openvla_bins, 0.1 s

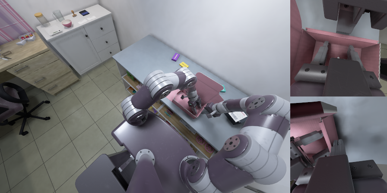R 460 123 767, -15 32 94, 69 71 -13, 1. L 432 109 803, 48 75 45, -70 64 -32, 55. Base. Camera 794, 0 -45 -89

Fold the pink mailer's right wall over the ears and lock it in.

128 128 128 128 128 128 18 126 128 130 128 128 128 150 128 128 128
